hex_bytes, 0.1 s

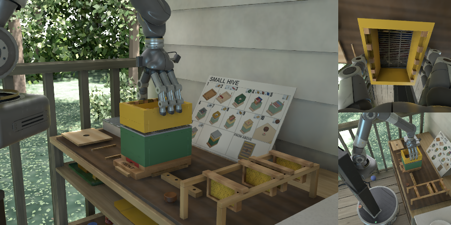R -43 223 1096, 2 100 -1, 60 -1 -80, 141, tips 0 -83 177, 30 81 179, 0 81 179, -30 81 178. Base. Camera 445, 0 23 97, 100 0 0

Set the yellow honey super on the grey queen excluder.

7FD7FC8248008008002CA800800800800800800800800800800800800800800800
